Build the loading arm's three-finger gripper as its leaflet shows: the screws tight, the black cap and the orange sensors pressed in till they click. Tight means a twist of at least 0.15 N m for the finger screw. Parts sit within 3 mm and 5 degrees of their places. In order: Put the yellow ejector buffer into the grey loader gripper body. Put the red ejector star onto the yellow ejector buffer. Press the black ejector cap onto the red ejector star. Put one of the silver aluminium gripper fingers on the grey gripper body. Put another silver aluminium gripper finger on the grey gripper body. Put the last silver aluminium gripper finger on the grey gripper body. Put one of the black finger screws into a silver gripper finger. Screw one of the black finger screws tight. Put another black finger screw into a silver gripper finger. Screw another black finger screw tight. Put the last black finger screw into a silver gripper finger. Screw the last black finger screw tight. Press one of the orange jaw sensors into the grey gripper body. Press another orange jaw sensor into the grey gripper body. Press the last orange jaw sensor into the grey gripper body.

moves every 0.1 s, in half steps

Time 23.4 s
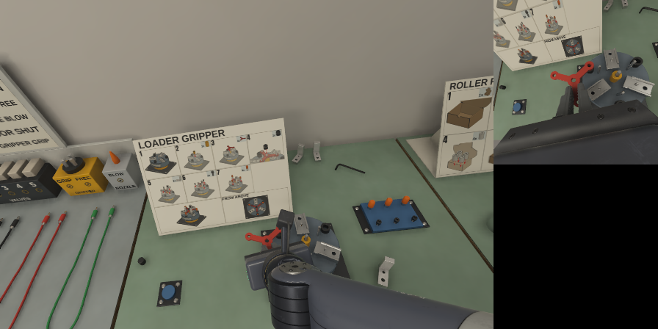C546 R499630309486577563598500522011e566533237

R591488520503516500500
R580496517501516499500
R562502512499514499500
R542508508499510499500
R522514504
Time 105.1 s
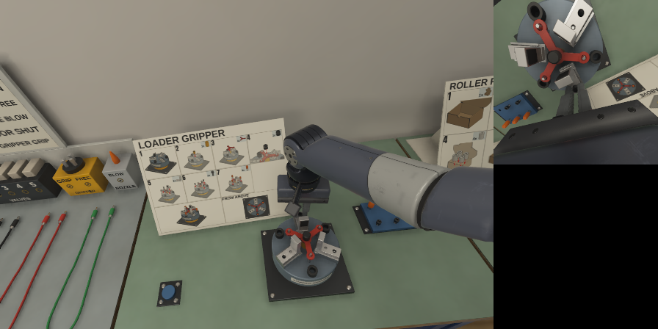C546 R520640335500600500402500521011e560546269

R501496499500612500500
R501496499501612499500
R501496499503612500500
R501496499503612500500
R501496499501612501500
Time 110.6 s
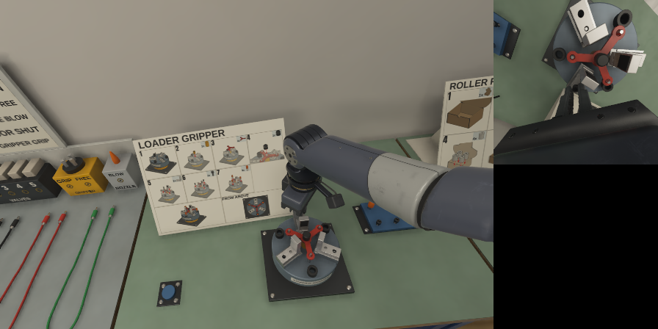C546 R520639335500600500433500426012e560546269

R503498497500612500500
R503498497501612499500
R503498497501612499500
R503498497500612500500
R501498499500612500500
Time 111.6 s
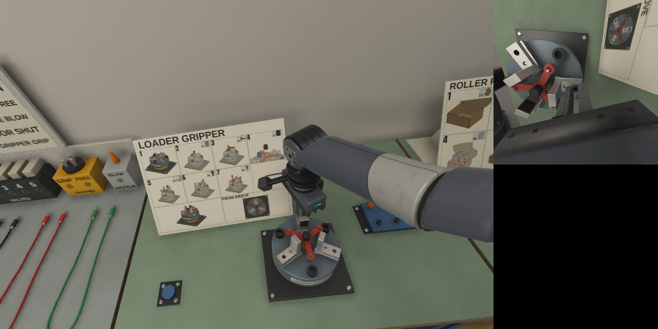C546 R520640335500600500470500595012e560546269

R501498499501612501500
R501498499501614501500
R501496499503612500500
R501496499501604499500
R501496499500566500500
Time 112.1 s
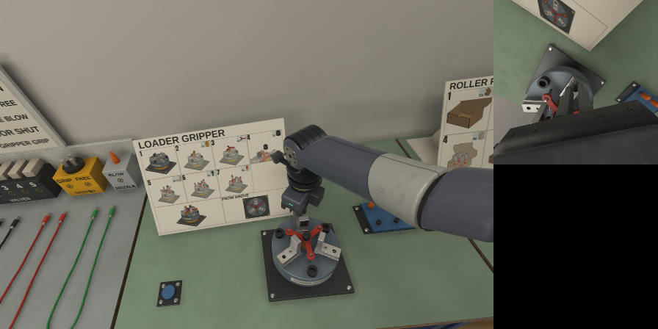C546 R520640335500600500566500575012e560546269

hold
hold
hold
R501496499500454500510
R501496499500408500505
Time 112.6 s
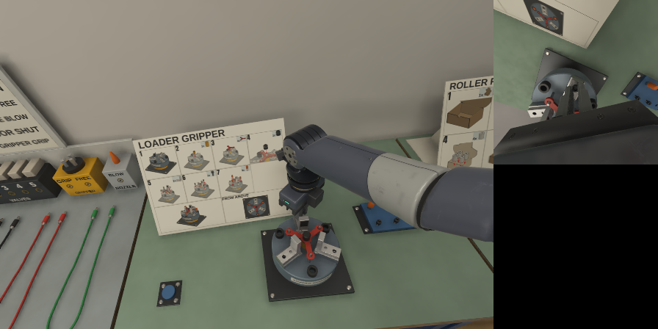C546 R520640335500600500565500576013e560546269

R501496499500388500500
R503500497499388501500
R503500497499388501500
R501500499499386501500
R501498499500388500500
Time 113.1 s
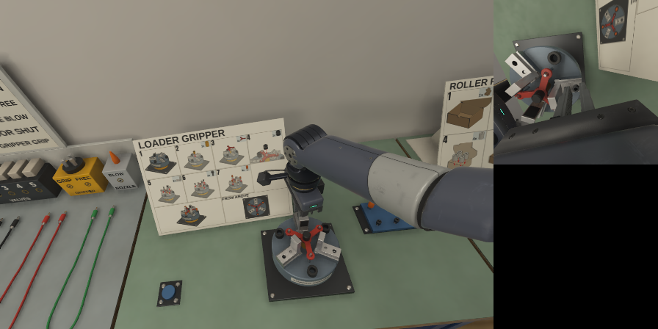C546 R520639335500600500466500594017e560546269

R501498499500388500500
R503498497500388500500
R503498497499388501500
R503498500499386501500
R503498500500386500500
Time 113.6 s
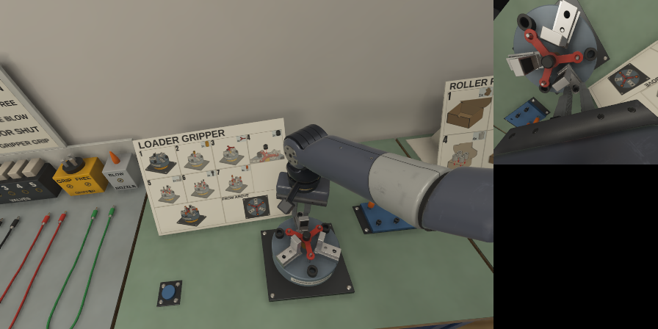C546 R520639335500600500401500517017e560546269

R501500499500388500500
R502498496500388500500
R503498497500386500500
R501498499500386500500
R503500500499388499500
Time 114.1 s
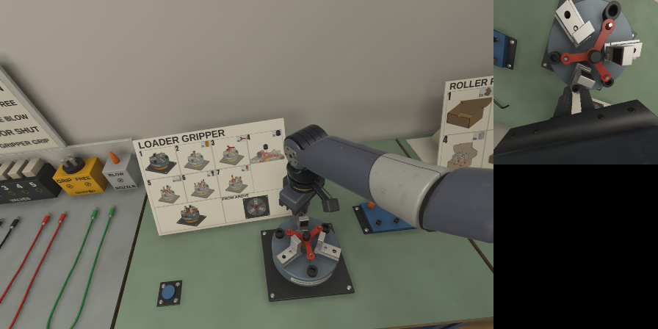C546 R520639335500600500437500423017e560546269

R501500499499388499500
R501498499500388500500
R501498499499388501500
R504498499499388501500
R503498500500388500500
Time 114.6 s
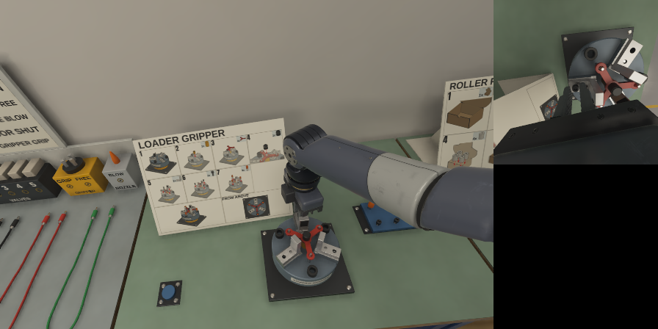C546 R520640335500600500536500407017e560546269

R501498499500388500500
R500498497500388500500
R503498497500386500500
R503498497500386500500
R501498499499388501500
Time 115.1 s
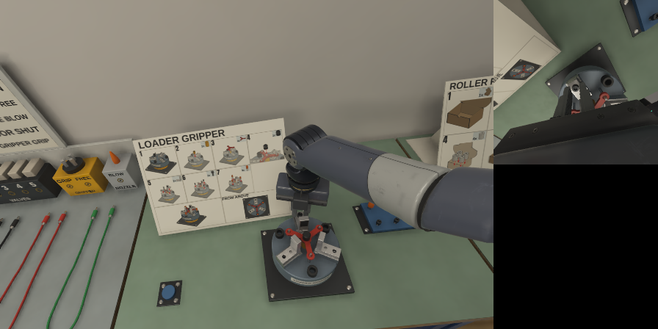C546 R520639335500600500597500475017e560546269

R501498499499402501483
R503498500500482500500
R501498499501564501500
R501500499501606501500
R501498499500612500500
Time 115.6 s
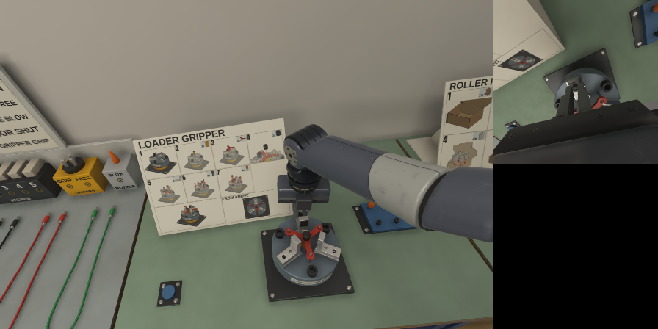C546 R520639335500600500598500481011e560546269

R501498499500612500500
R501498499501612499500
R501498499501612499500
R501500499500614500500
R503498497501614501500
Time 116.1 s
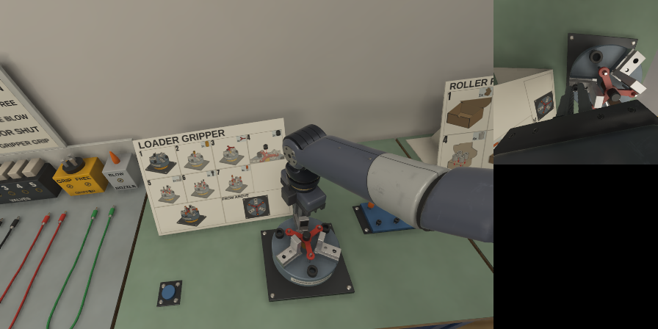C546 R519639335500600500532500405011e560546269

R504498499501612501500
R503498497500612500500
R501500499500614500500
R501498499500612500500
R503498497500614500500
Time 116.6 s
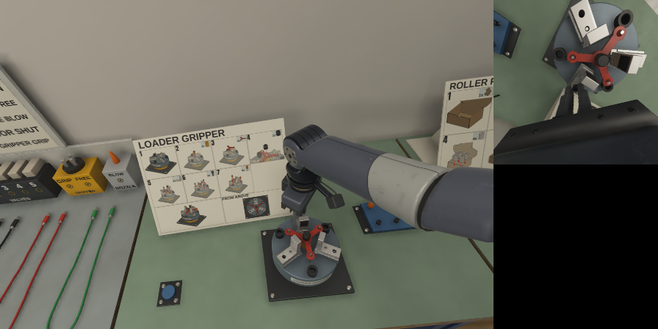C546 R520639335500600500442500419012e560546269

R503498497500614500500
R501502499500612500500
R501500499501586501500
R501500499500542500500
R501500499500510500500
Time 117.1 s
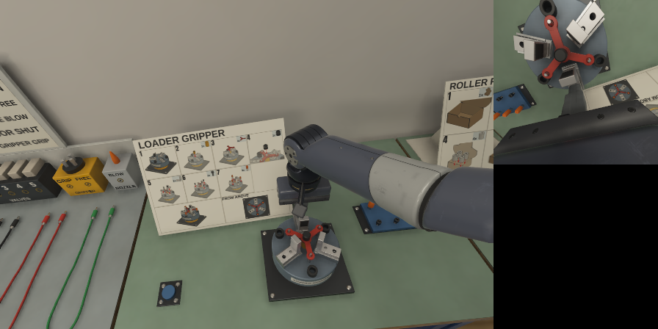C546 R520639335500600500400500497000e560546269

hold
hold
R501498499500500500517
hold
hold
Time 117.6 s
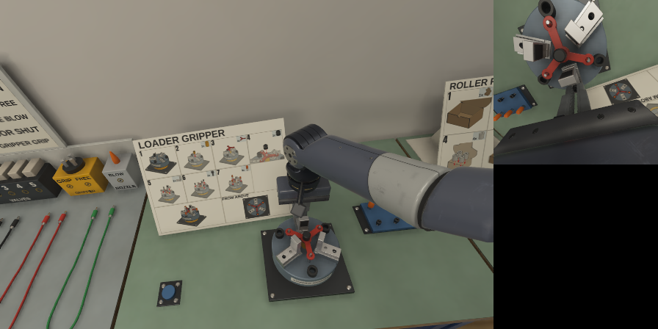C546 R520639335500600500400500498014e560546269

hold
hold
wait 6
R501504499
R501506499
hold
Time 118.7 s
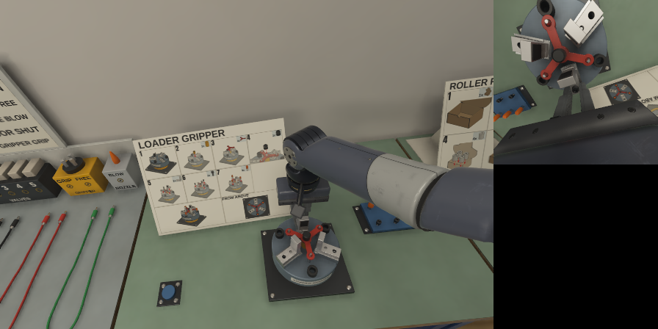C546 R519640335500600500400500498017e560546269

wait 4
R503500497
hold
hold
R503498500500500500483
hold
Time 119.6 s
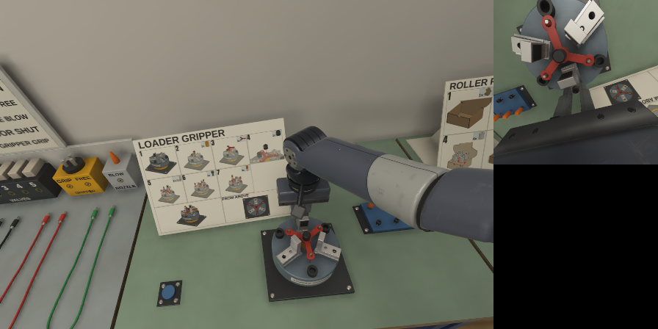C546 R520640335500600500400500498014e560546269

hold
R501500499
R501500499501504501500
R501500499500534500500
R501500499500572500500
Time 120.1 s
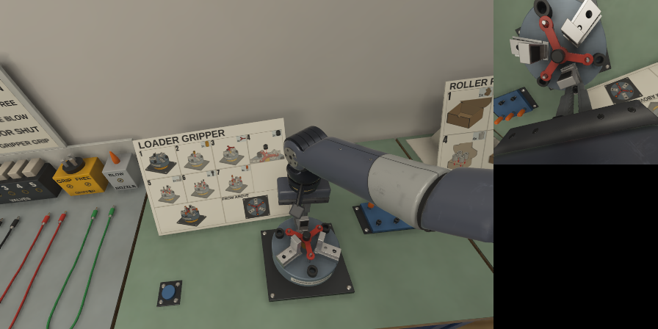C546 R520640335500600500400500508011e560546269

R501500499500564500500
hold
R501500499500506500500
hold
hold
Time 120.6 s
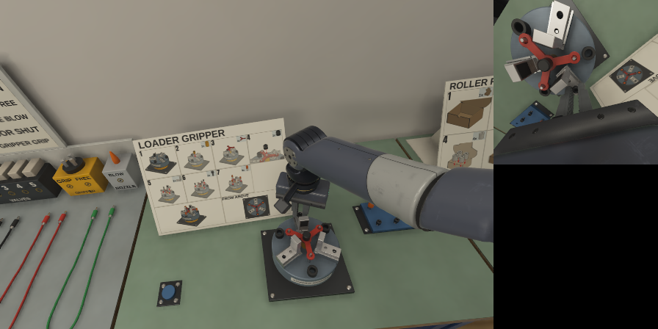C546 R520640335500600500406500535012e559546269

R501498499501542501500
R501498499501578501500
R501498499500560500500
hold
hold
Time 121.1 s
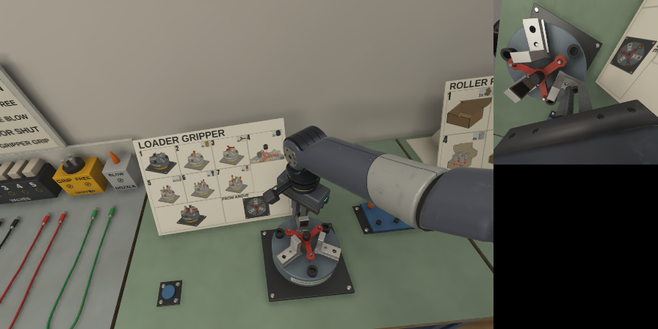C546 R520640335500600500427500568012e560546269

hold
R503498497500542500500
R503498497501578499500
R504498499501558499500
R503498497500522500500
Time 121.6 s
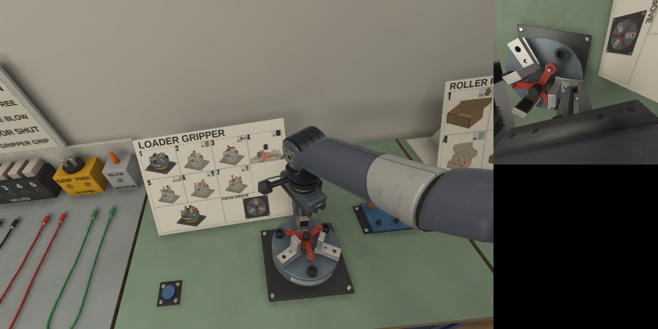C546 R519640335500600500453500588011e559546269

hold
hold
R503500497500544500500
R503500497500578500500
R504498499500560500500
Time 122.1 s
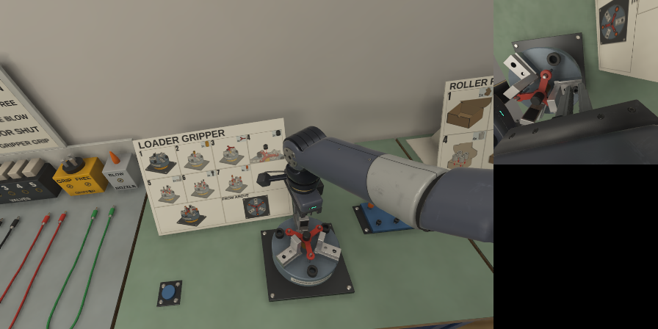C546 R519640335500600500477500597012e559546269

R504498496500524500500
hold
R503498497
R503498497500506500500
R503498497500542500500
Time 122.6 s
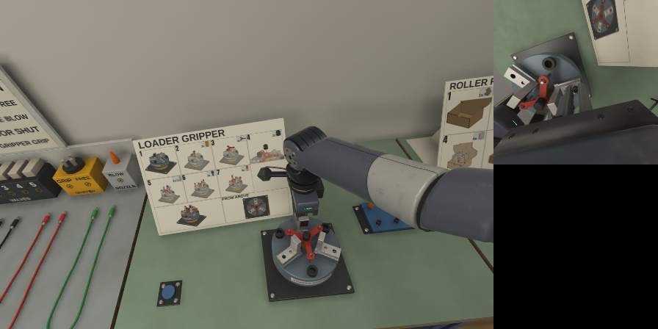C546 R519640335500600500496500600012e560546269

R503498497500574500500
R503498497500556500500
R503498497500522500500
hold
hold
